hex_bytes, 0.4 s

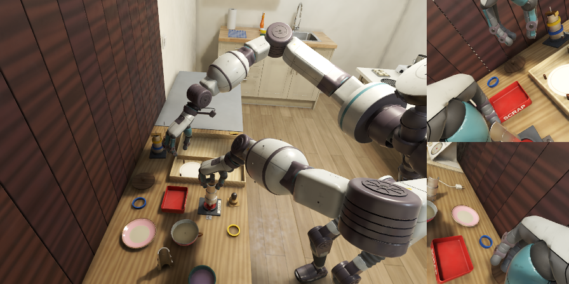R -121 695 839, -1 100 -1, -79 -1 -61, 36, tips 21 30 153, 34 86 155, 9 86 155. L 24 751 680, 0 100 -1, 100 0 -7, 17, tips 21 -32 152, 23 -83 154, 9 -56 78. Camera 900, 3 61 79, 100 -4 0

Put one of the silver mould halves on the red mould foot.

7FF7FF800800800800B0D8008008008008008008008008007EF7F9811800800800FB380D7FB803800800800800800800
